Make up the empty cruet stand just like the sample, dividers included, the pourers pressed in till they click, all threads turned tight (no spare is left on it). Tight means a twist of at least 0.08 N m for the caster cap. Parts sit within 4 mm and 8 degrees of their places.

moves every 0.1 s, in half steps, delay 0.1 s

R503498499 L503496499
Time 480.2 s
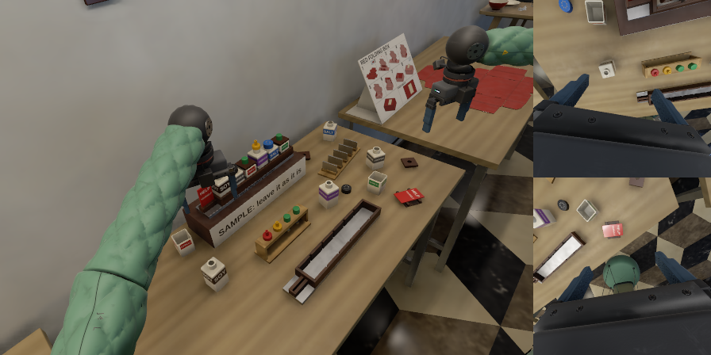C540 R612630448500600500593500538110e737591440 L452638394500600500592500538110e440601269

B501500506
B504500520
B508499538
B510499552
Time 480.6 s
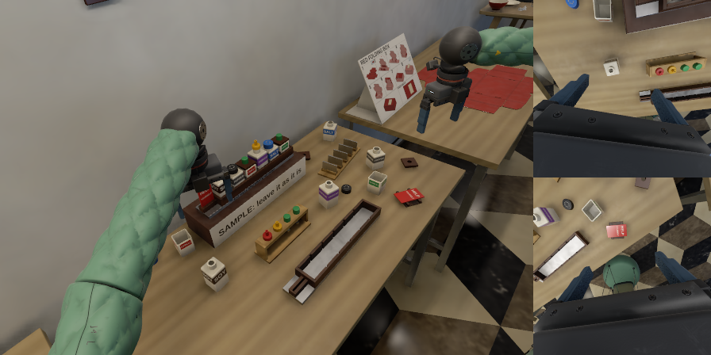C540 R602630448500600500590500543110e727591447 L445638385500600500590500543110e441601259

B512499559
B512499559
B511499554
L507494498 B507499538
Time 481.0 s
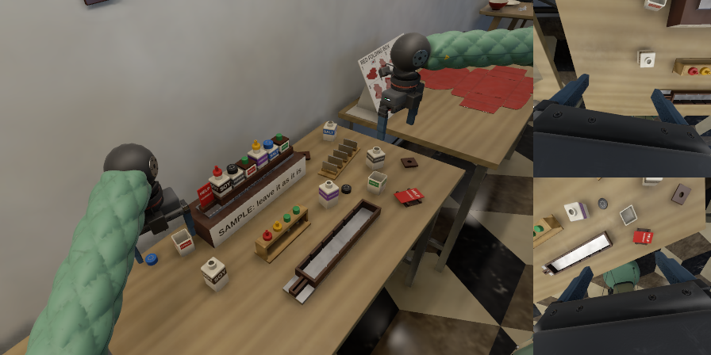C540 R572630444501600500582499558110e696591464 L428639356500600500582500558110e445601231

B504500520
hold
hold
R501498499
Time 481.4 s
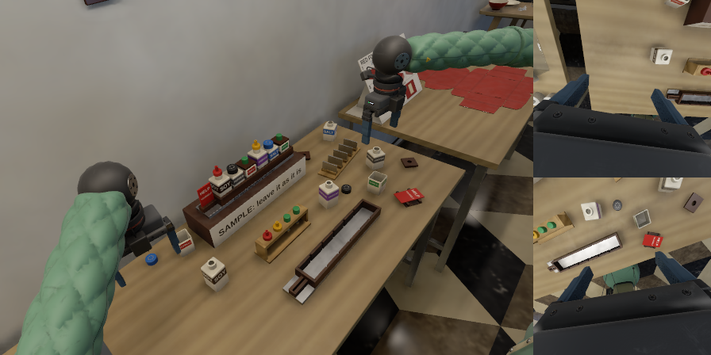C540 R566630443500600500580500560110e689591467 L426638349500600500580500560110e446601225

hold
hold
hold
hold
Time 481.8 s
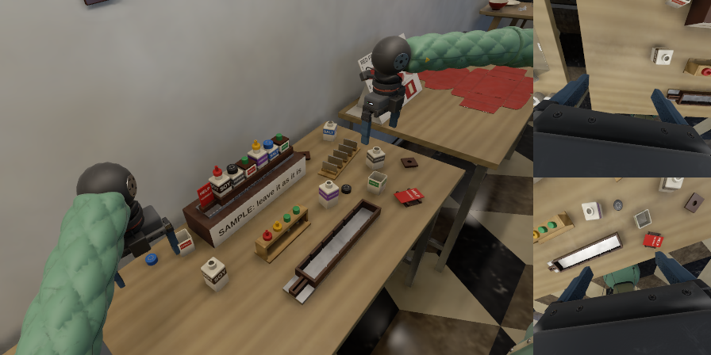C540 R566630443500600500580500560110e689591467 L425639349500600500580500561110e446601225

R495498515500500500460
R485502535500498500460
R471510561500494500460
R460520581500492500460e458516507
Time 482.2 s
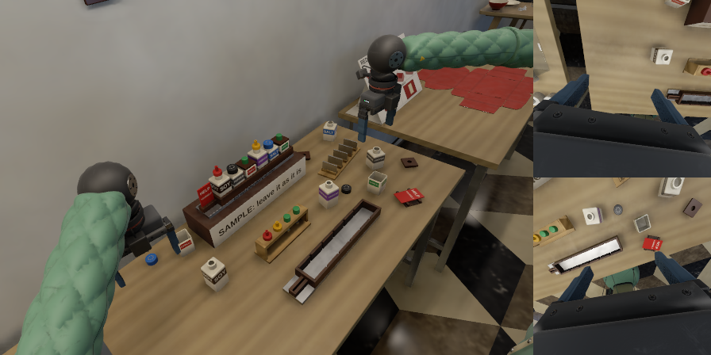C540 R561632452501600500578500563076e686592468 L425638349500600500580500560110e446601226

R454532592500488500460e451520509
R450544598501484501460e447530510
R454560592501482501476e447538510
R458570588501482501500e449540508
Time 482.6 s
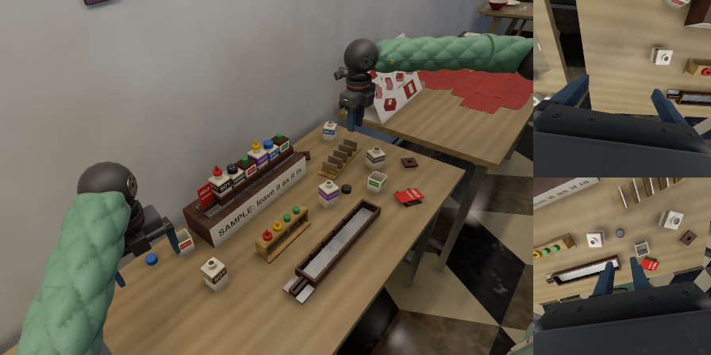C540 R552641470501600499572500570024e678597469 L425639349500600500580500560110e446602226

R463580579501484501500e449546508
R466590570501484501500e450548507
R471604558501486501500e454552506
R477608547501488501500
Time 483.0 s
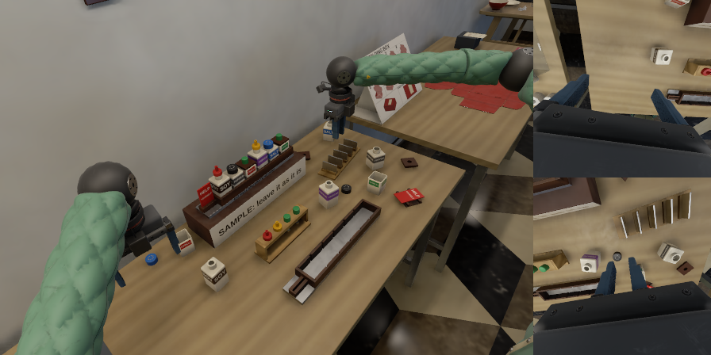C540 R544660485501600499563500578024e670606470 L425638349500600500580500560110e446601225

R485602532501492501500
R492594518501494501500
R498574510
R501554504
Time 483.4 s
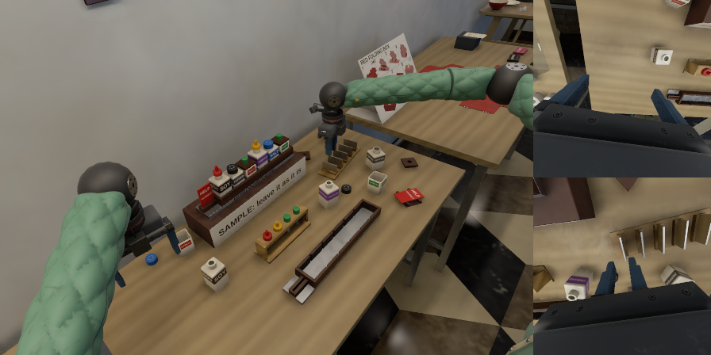C540 R541679490500600500560500580024e667615471 L425638349500600500580500560110e446601225

R503538500
R501524499
R501514499
R503508500
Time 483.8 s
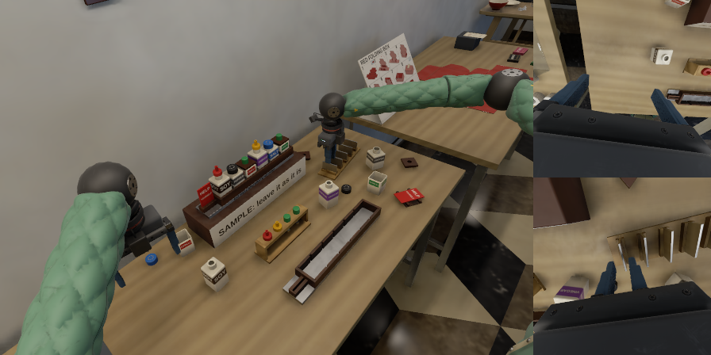C540 R541686490500600500560500580024e666619471 L425638349500600500580500560110e446601225

R503504500
hold
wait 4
R504496499
hold
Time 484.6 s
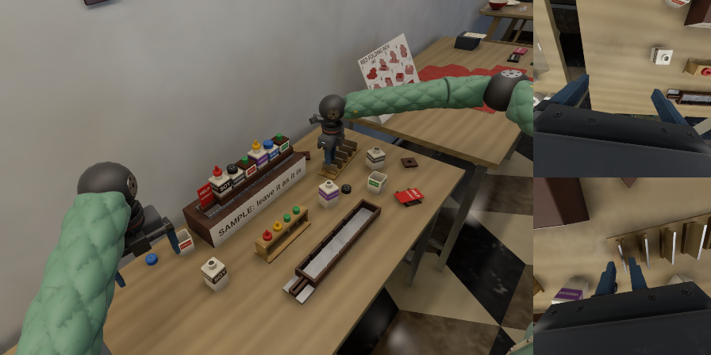C540 R541687490500600500560500580024e666619471 L425638349500600500580500560110e446601225

R503496497
hold
hold
R503516503
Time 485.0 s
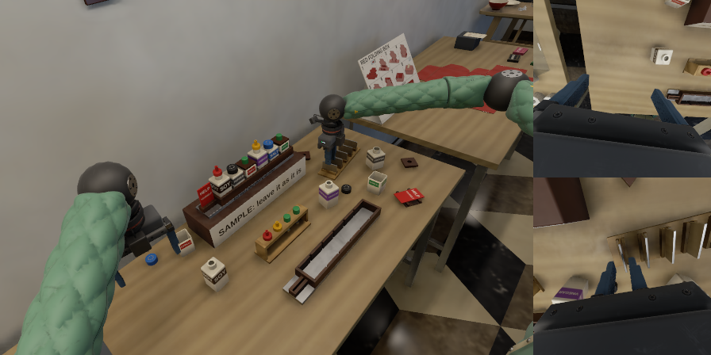C540 R541687489500600500560500580024e666619471 L425638349500600500580500560110e446601225

R501534504
R501538504
R501530501500500500476e480514499
R503514500
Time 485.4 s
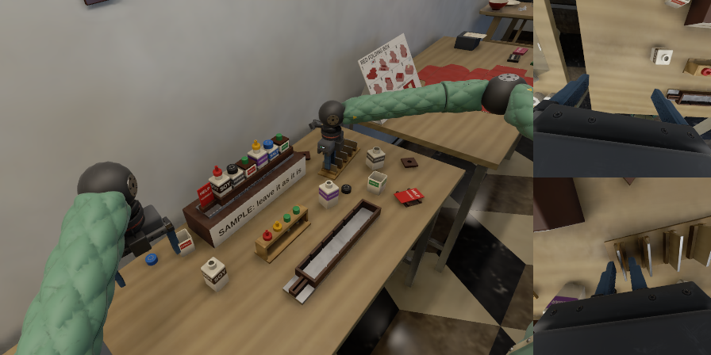C540 R541694490500600500560500580024e665622471 L425638349500600500580500560110e446601225

hold
hold
hold
hold
R501478499
